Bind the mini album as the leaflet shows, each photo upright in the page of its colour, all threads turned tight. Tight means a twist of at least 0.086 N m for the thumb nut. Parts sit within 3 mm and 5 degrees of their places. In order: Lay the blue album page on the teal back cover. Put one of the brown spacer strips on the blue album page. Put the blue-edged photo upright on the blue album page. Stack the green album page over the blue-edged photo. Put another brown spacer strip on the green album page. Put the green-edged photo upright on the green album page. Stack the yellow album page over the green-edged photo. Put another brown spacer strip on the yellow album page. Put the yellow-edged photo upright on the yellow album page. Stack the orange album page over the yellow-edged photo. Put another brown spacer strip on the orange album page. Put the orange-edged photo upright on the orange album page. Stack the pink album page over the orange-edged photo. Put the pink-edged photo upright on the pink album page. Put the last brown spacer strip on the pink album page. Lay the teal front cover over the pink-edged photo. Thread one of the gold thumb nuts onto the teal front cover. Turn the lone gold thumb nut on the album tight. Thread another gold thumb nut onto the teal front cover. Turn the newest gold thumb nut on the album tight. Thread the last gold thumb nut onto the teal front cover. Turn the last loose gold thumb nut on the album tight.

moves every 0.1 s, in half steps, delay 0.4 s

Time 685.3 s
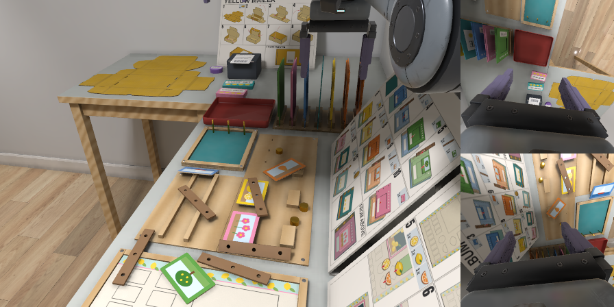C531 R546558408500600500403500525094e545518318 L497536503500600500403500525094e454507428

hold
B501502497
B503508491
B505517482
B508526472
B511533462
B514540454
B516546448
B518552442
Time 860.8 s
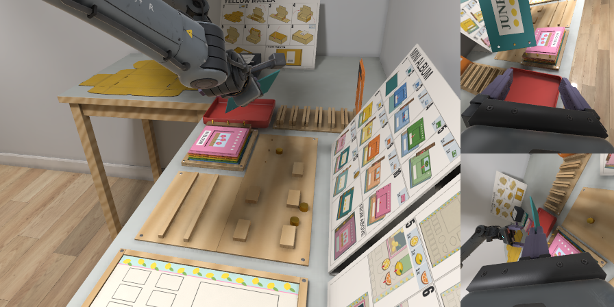C531 R509574441532539586539578450002e446497338 L488593498523555420409540502094e410513557

R458536489525524514500
R458538489525524514500
R458540489526522516500
R461540489525522514500
R464542489523522513500
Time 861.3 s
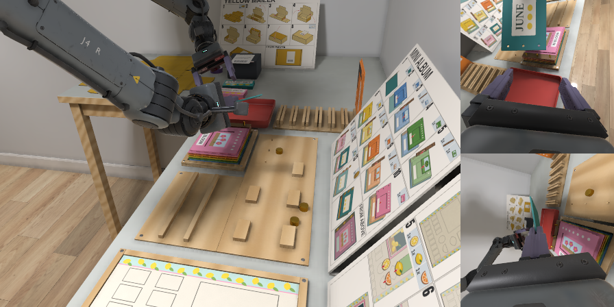C531 R497583437548523585516592465002e431502348 L487593498523555420409540502094e410513557

R467542489521520513500
R478536494512512508500
R494528497
R500520500501500501500
R500514500
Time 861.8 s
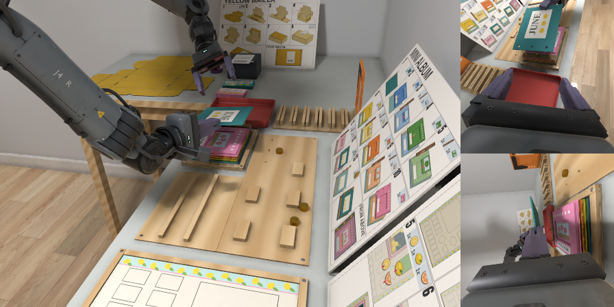C531 R486596434563512577497599487002e422508362 L487593498523555420409540502094e410513557

R500510500500500500500
R501506499
hold
hold
R500500500
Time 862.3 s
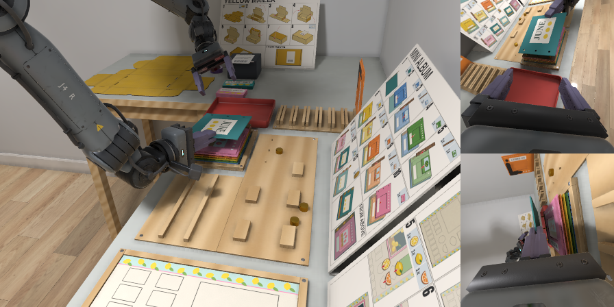C531 R486600434564512576497599488002e424511366 L487593498523555420409540502094e410513557

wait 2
R499502501
R499504501501500499500
R499506501
R500506503
R499508501
R499508501
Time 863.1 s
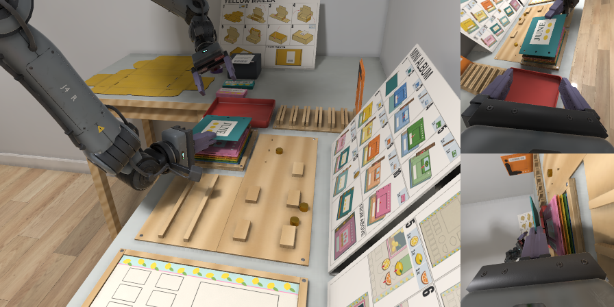C531 R485601434564511576497599488002e425512366 L487593498523555420409540502094e410513557

R500508500
R500508500
hold
hold
R500500500
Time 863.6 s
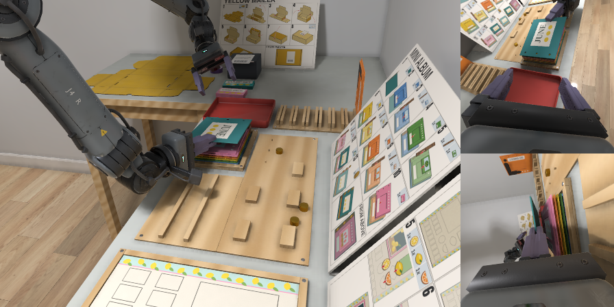C531 R485603434564511576497599488002e426513368 L487593498523555420409540502094e410513557

hold
hold
R500498500497502500500
R500498500496502502522
R500498500496500502500
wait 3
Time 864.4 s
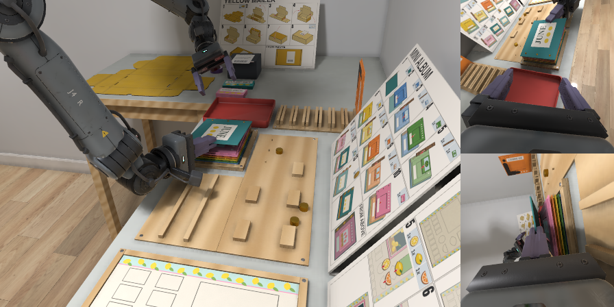C531 R485603434564512576497599487002e426513368 L488593498523555420409540502094e410513557

hold
hold
hold
R497500489
R493500475
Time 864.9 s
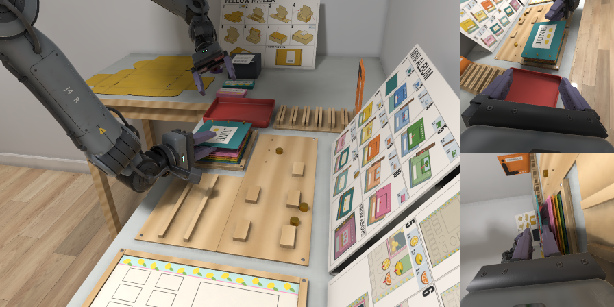C531 R485603434564513576496599485024e425512367 L487593498523555420409540502094e410513557

R490498464
R491492459497498500508
R504474466486494504500
R523462480472486507500e479448433
R546480506454476512500
R567506528439466517500
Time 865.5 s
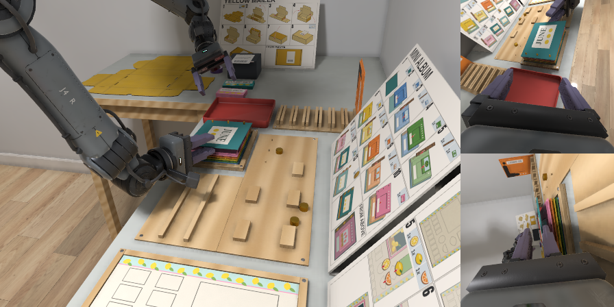C531 R484603429564514576496599485024e425510364 L487593498523555420409540502094e410513557

R580518537430462518500
R580520534426462519500
R575520530425462521500
R576520526425462521500
R579516520427464518500e623558576
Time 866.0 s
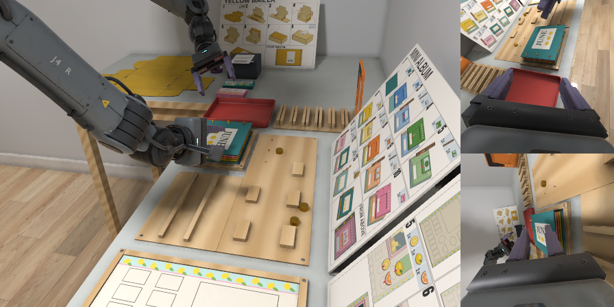C531 R497600430541556572495580441032e433502347 L488593498523555420409540502094e410513557

R577512516430464518500e601568618
R566514516437468519500e598556634
R560516517446472516500e599534629
R537518509464482510500
R512518505
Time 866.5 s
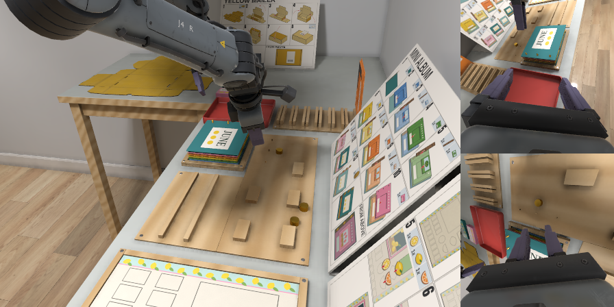C531 R517604437512594532512531406032e464515361 L488593498523555420409540502094e410513557

R496516499
hold
R499502501500500500500
hold
hold
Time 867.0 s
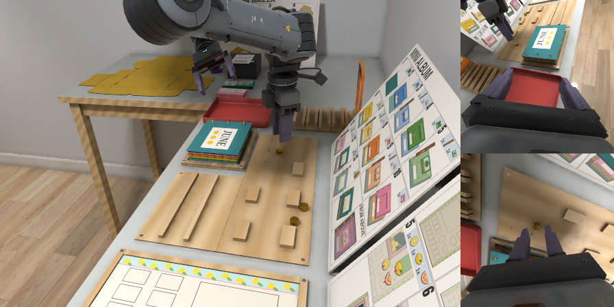C531 R527608439500600500527500404032e479519380 L487593498523555420409540502094e410513557

R500500500
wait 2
R499510501
R499522504
R499528504499500501500
R500528503
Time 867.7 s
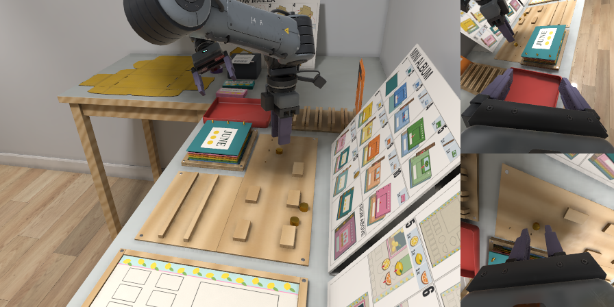C531 R527608440500600500527500404032e479519380 L488593498523555420409540502094e410513557

R500522500
R499518499
R500514500
R501510501
hold
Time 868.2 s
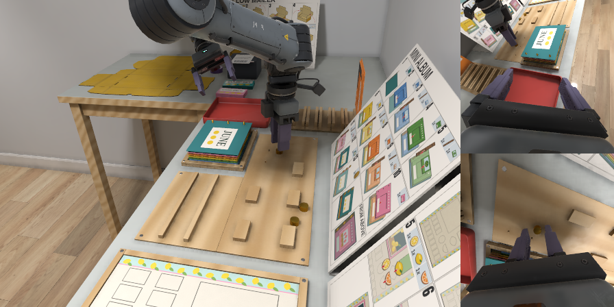C531 R527615440499600500527500404032e481519382 L488593498523555420409540502094e410513557

R500502500
R500500500500500500493
hold
hold
hold
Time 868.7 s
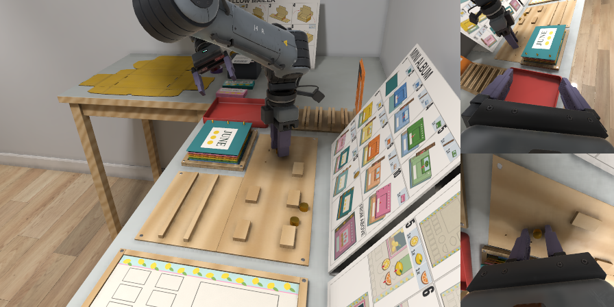C531 R527617440500600500527500404032e482519382 L487593498523555420409540502094e410513557

hold
R500500500500500500493
hold
R500500500500500500493
hold
hold
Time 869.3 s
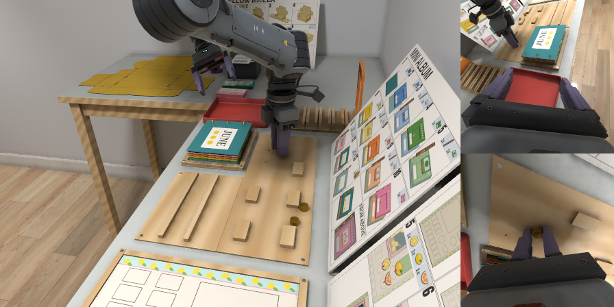C531 R527617440500600500527500404019e482519382 L487593498523555420409540502094e410513557

hold
R500500500500500500493
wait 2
R499486499
R497470500500496500500
R493460505501484499500
R486456512500466500500
R473466524500442500500e508496497
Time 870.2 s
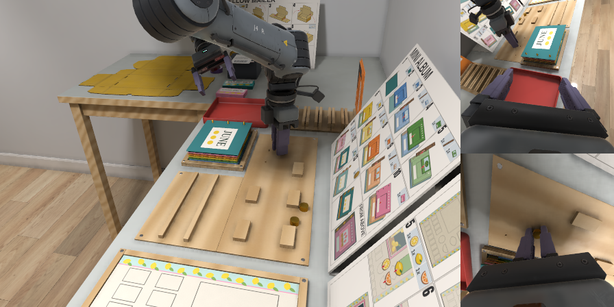C531 R527616440500600500527500404017e481519382 L487593498523555420409540502094e410513557

R466476532500420500500e520494499
R459482533499412501500e528490501
R461484535500410500500e530488505
R461484535500410500500e530490508
R459484533499410501500e532490512
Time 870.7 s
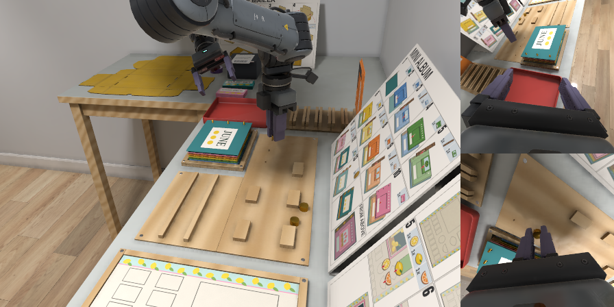C531 R521606445500600500565500424017e483517379 L487593498523555420409540502094e410513557

R461484535499410501500e531490517
R461484535500412500500e529490521
R461482535500412500500e528492523
R461482535499410501500e527492527
R461482537500410503500e541482535
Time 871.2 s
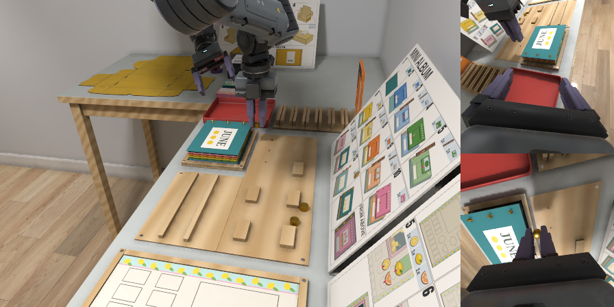C531 R511602453501600500600499492017e491514382 L487593498523555420409540502094e410513557

R461484537501412501500e566466543
R463488532500416500500e576456553
R467494527499424501500e568454559
R480508517499454501500e542468543
R493518505500484500500e518484522
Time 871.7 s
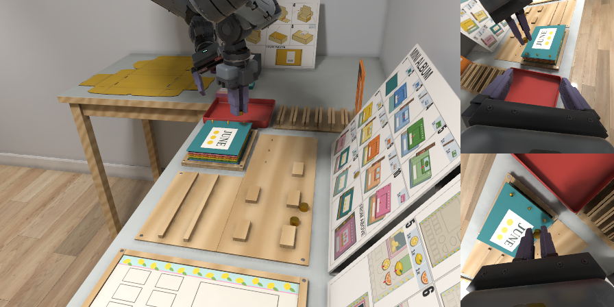C531 R499597464501600501565499576017e503509391 L487593498523555420409540502094e410513557

R496518499e508494510
R499512501500500500500e506494508
R500508500e506494508
R501504501e507492507
hold
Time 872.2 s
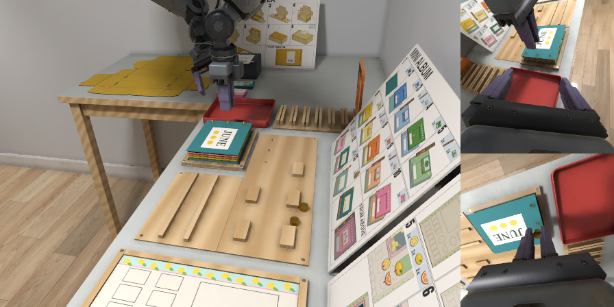C531 R494599467501600500533500594017e513502400 L487593498523555420409540502094e410513557

R500502500
hold
hold
hold
R500502500
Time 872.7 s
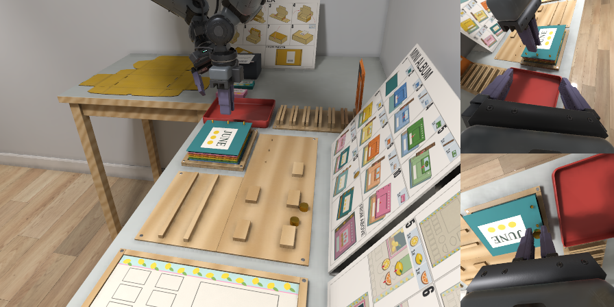C531 R494601468501600500533500594017e514501402 L488593498523555420409540502094e411513557

R499506501e505496507
R499510501e508494510
R500510503e505496510
R499510501e502498507
R499510501e502498507
R497512500e503496508
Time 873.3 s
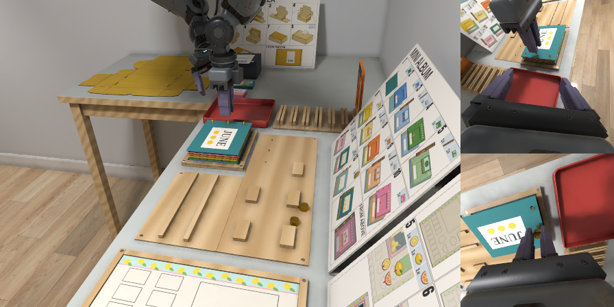C531 R494602468501600500533500594017e515500403 L487593498523555420409540502094e410513557

R499512501e505496510
R500510500e505494510
R501508499e506492508
R500506500e505492510
R499506501e505494510
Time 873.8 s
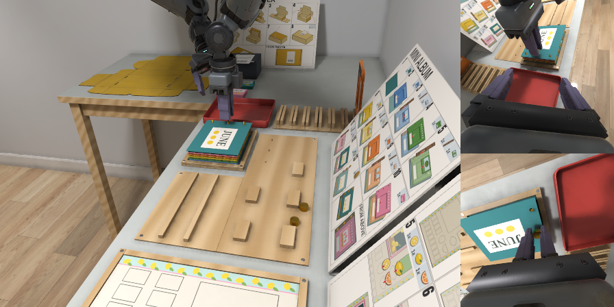C531 R494605468501600500533500594017e515500405 L487593498523555420409540502094e410513557

R500508500e505494510
R500506500e506494511
R500502500e505494507
R500502500
hold
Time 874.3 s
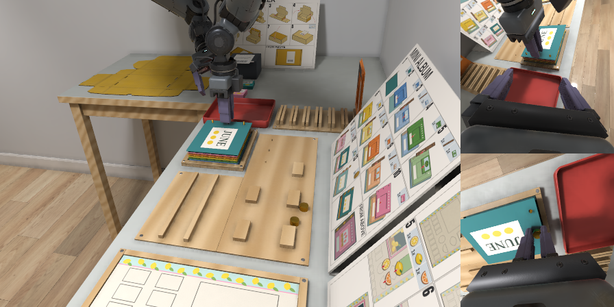C531 R494607468501600500533500594017e517498408 L488593498523555420409540502094e411513557

hold
R500502500501550501500
R500502500501600501500
R500502500500616500500
R499502499500618500500
R499502499500618500500
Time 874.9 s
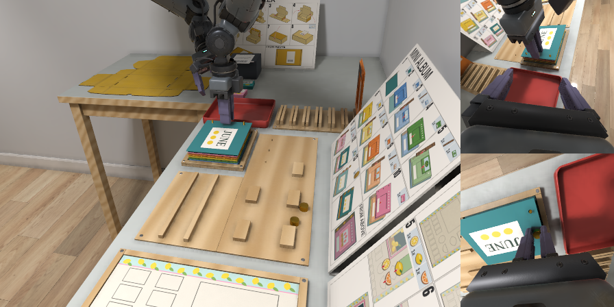C531 R494608468501600500537500593017e516498408 L488593498523555420409540502094e411513557

R499502499500618500500e453538469
R499502499500618500500
R499502499500618500500
R497502497500618500500
R496502499500618500500
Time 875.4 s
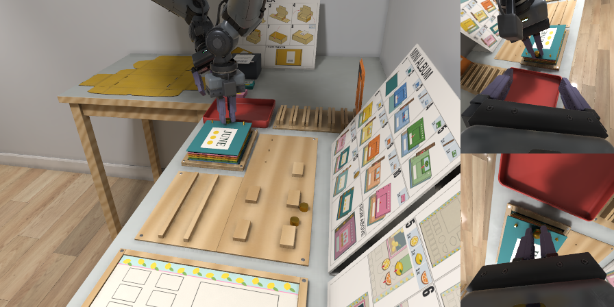C531 R494608468500600500600500498017e506508399 L488593498523555420409540502094e411513557

R496502499500618500500e437532481
R496502499500618500500
R494502500501616501500
R494502500501618501500
R496502502501618501500e420524493
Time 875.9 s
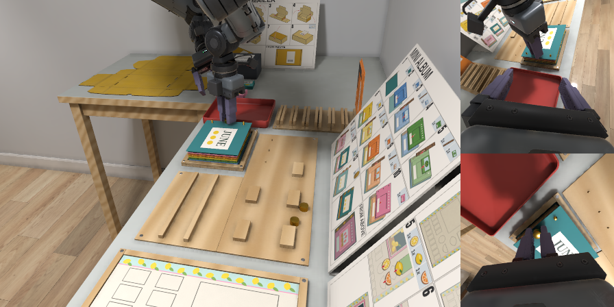C531 R494608468501600500551500414017e492516393 L488593498523555420409540502094e410513557

R496502502501618501500
R496502502501618501500
R496502502501618501500
R496502502500618500500
R496502502500618500500
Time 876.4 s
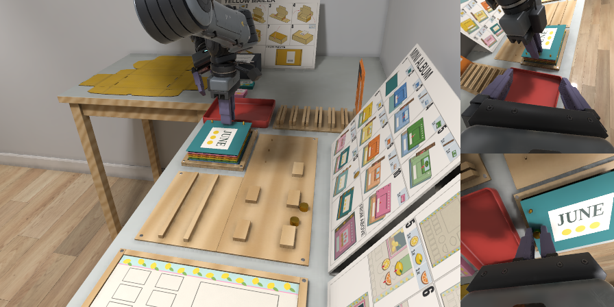C531 R494608468501600500446500416017e473523390 L488593498523555420409540502094e411513557

R497502503501618501500
R497502503501618501500
R499502501501618501500
R499502501500618500500
R499502501500618500500
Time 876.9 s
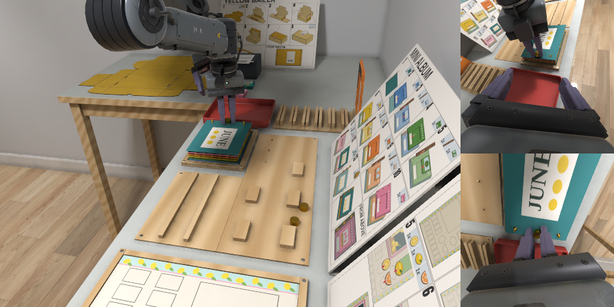C531 R494608468501600500401501512017e457525391 L488593498523555420409540502094e411513557

R499502501500618500500
R500504500500618500500
R500504500501618499500
R499504499501618499500
R499504499501618501500
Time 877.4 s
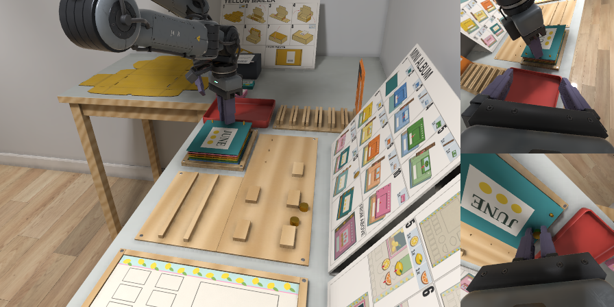C531 R494608468500600500467501595017e447525396 L488593498523555420409540502094e411513557

R499504499501618501500
R497504497500610500500e471490550
R497504497500568500500
R497504497500524500500
hold
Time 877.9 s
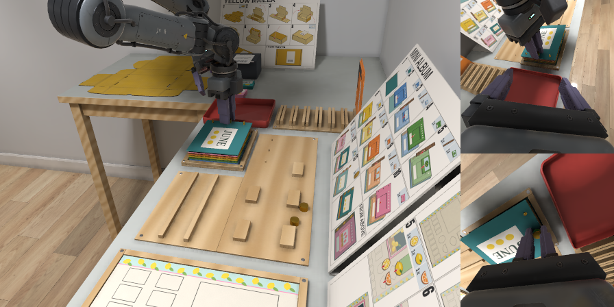C531 R494608468500600500571500571017e438523409 L488593498523555420409540502094e411513557

hold
R499500499
hold
hold
hold
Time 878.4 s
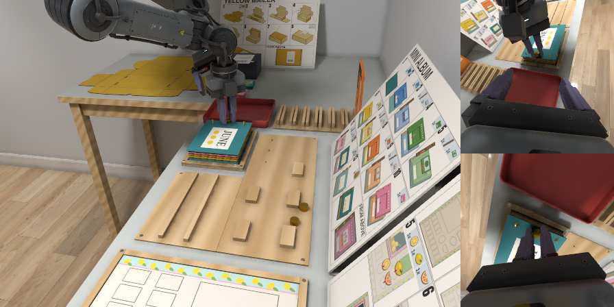C531 R494608468501600500593499536017e436522412 L488593498523555420409540502094e411513557

R500500500500500500511
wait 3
R500500500500482500500
R499502499500436500500
R499502499500398500500
R500502497499384501500
R499500499500382500500
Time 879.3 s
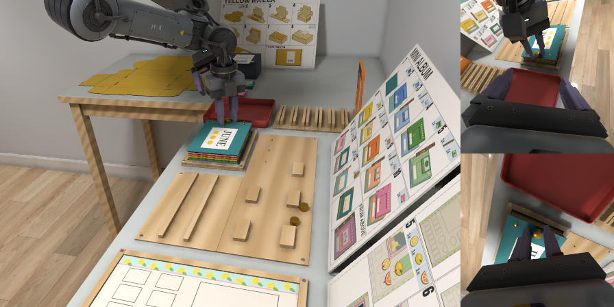C531 R494608468501600500593499537028e437523412 L487593498523555420409540502094e410513557

R499500499500382500500
R499500499500384500500
R500500500501384501500
R499500501500384503500
R499500501499384501500
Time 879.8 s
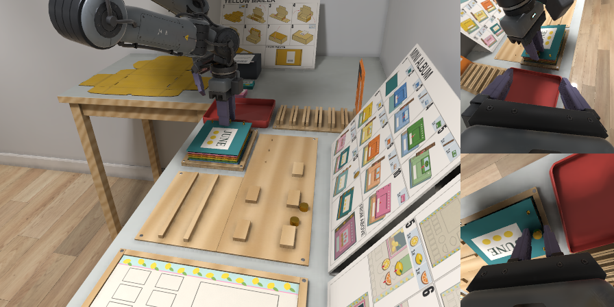C531 R494608468501600500520500598028e445525398 L488593498523555420409540502094e410513557

R500500500500384500500
R499500499500384500500
R500500500500384500500
R501500501500384503500
R500500500500382503500e558494498
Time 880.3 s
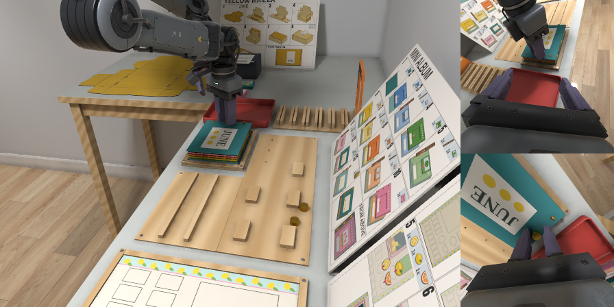C531 R493608468501600500420501561028e454525392 L488593498523555420409540502094e410513557

R500500500500384500500
R500500500500384500500
R499500501499384501500
R499500501499384501500
R500500500499384501500
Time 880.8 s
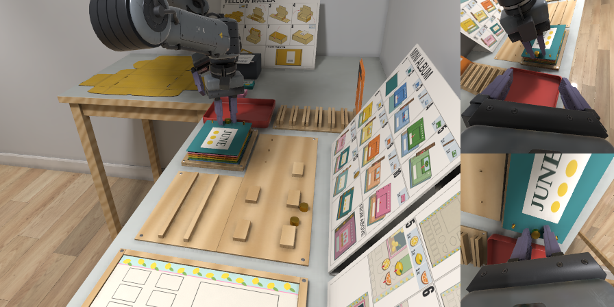C531 R494608468501600500416501445028e469523390 L488593498523555420409540502094e410512557

R500500500499384501500e567476512
R501500501500384500500
R500500500499384501500
R501500499499384501500
R499500501500382503500e551472519
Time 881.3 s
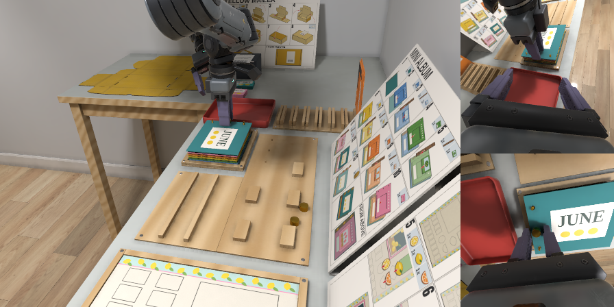C531 R493608468501600500513500401028e489518392 L488593498523555420409540502094e410513557

R499500501501382501500
R500500500500384500500
R501500501500384500500
R499500501499382501500
R499500501499382501500
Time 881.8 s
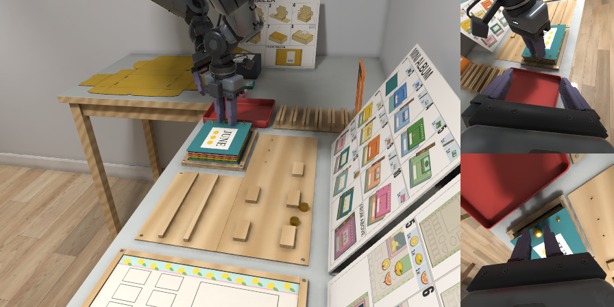C531 R493608468500600500591500458028e504509398 L488593498523555420409540502094e410513557

R500498500500384500500
R500498500500384500500e529468531
R500500500500400500500
R500500500500446500500
hold
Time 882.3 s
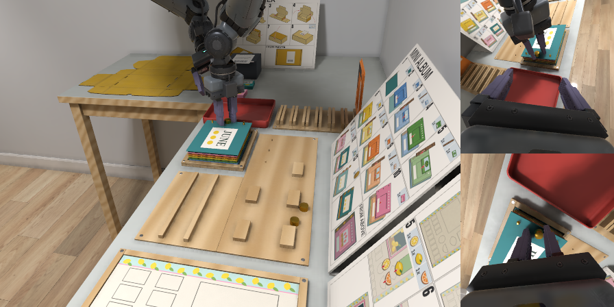C531 R493608468500600500577500563028e515500407 L487593498523555420409540502094e410513557

hold
hold
R500500500500500500472
hold
hold
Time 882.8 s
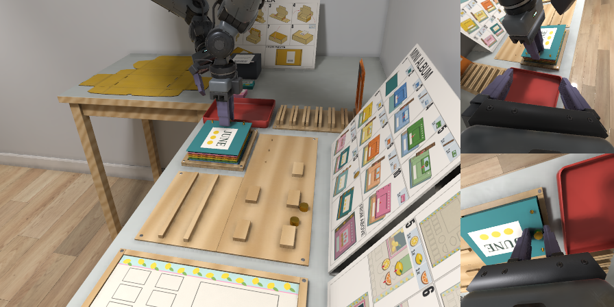C531 R493608468501600500531500595028e518496410 L487593498523555420409540502094e410513557

hold
hold
hold
R499500499499520501500
R499500499499566501500
R497500500500602500500
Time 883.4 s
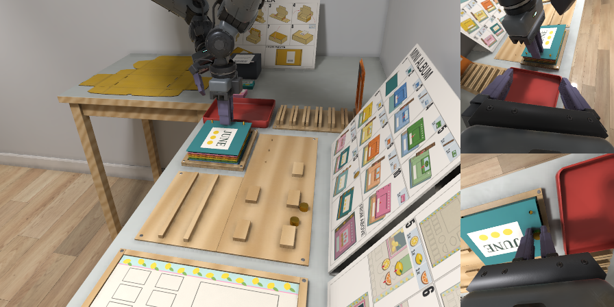C531 R493608468501600500530499595017e518496411 L488593498523555420409540502094e410513557

R497500500500614500500
R497502500500618500500e461538465
R496502502500618500500
R496502502501618501500
R495502503503618500500
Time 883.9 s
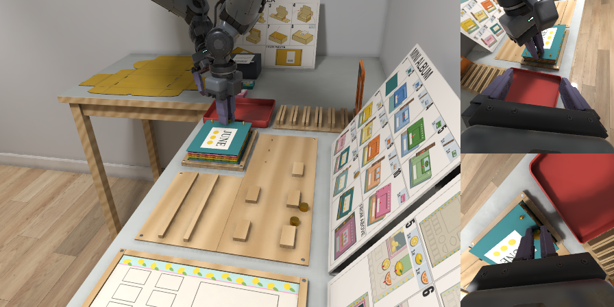C531 R494608468500600500582500557017e514501406 L488593498523555420409540502094e410513557

R495502503500618500500
R495500503501618501500e444534479
R493500505501618501500
R495502506501618501500
R495502506501618501500
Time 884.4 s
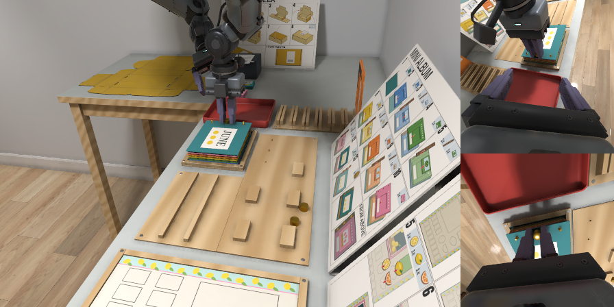C531 R494608469501600499587499451016e502511398 L488593498523555420409540502094e410513557

R495502506503618500500e430530485
R495502506503618500500e423528487
R495500506503618500500
R497500506503620500500
R497502506503620500500
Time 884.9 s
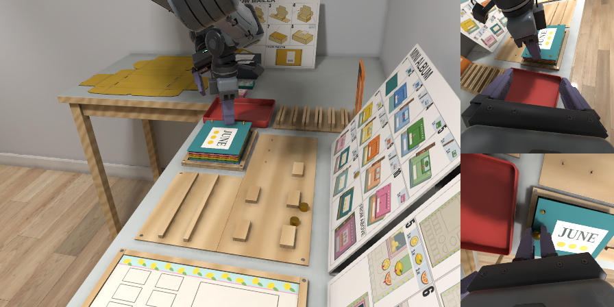C531 R495608468501600499483499401017e486519393 L488593498523555420409540502094e411512557

R499502504503618500500
R499502504503618500500
R500502503503620500500
R500502503503620500500
R500502500503618500500
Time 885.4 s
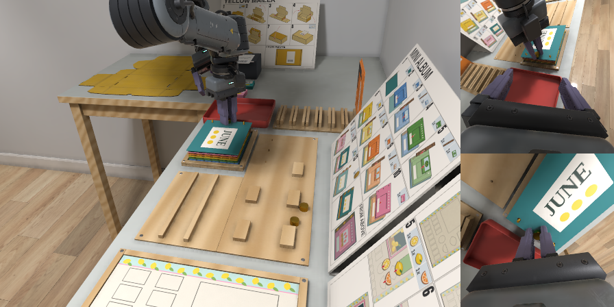C531 R494608468501600499404501472017e467523391 L487593498523555420409540502094e411512557

R500502500501618501500
R500500500501618501500
R499500499500618500500
R497500500500618500500
R497500500500618500500
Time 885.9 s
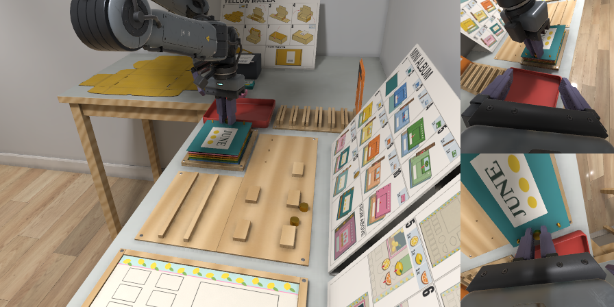C531 R494608468500600500433500575016e453525393 L487593498523555420409540502094e411512557

R497500500500616500500
R497500500500616500500
R497500500500616500500
R496502502500616500500
R494502500500598500500e474492547
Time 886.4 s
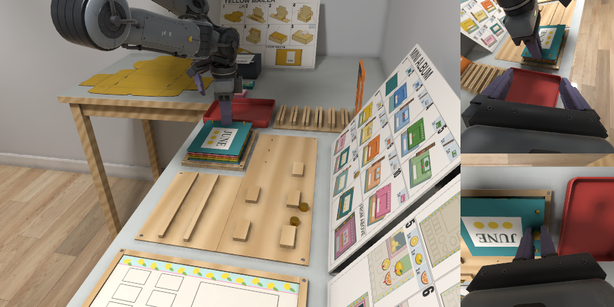C531 R494608468500600500528500596016e443524400 L488593498523555420409540502094e411512557

R494500497500554500500
R494502497
R494502497499500501500
hold
hold
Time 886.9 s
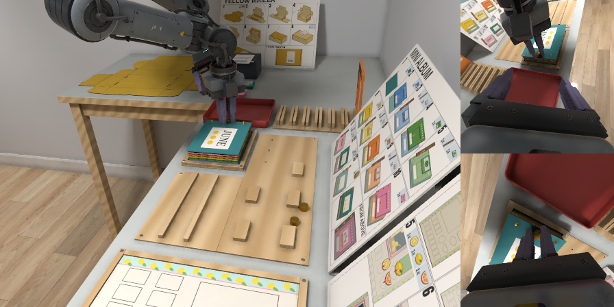C531 R494608469501600500593499538016e436523412 L488593498523555420409540502094e411513557

R499500499500500500500
hold
hold
hold
R499500499500500500500
